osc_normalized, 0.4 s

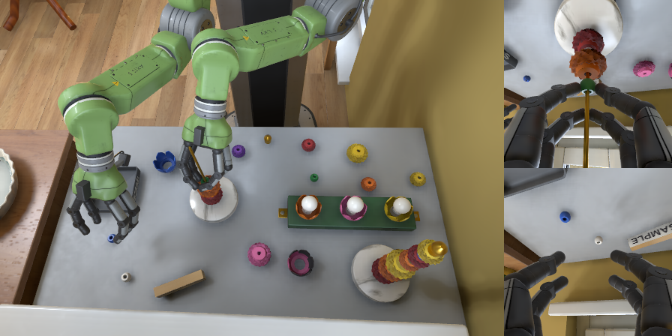R 478 -438 125, 55 -24 -80, 40 92 0, 56, tips 18 -36 147, 18 36 147, -18 36 146, -18 -36 146. L 421 -228 144, 56 -29 -78, 47 89 0, 15, tips 18 15 147, 18 -16 147, -18 -7 144, -18 7 144. Base. Camera 697 -135 753, -43 2 -90, 16 99 -5

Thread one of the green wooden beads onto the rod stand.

[0.000, 0.000, 0.000, 0.000, 0.000, 0.000, 0.11, 0.000, 0.000, 0.000, 0.000, 0.000, 0.000, 0.000, 0.000, 0.000, 0.000, 0.000, 0.000, -0.002, -0.003, -0.038, 0.000, 0.000, 0.000, 0.98, 0.000, 0.000, 0.000, 0.000, 0.000, 0.000, 0.000, 0.000, 0.000, 0.000, 0.000, 0.000, 0.000, 0.000, 0.000]
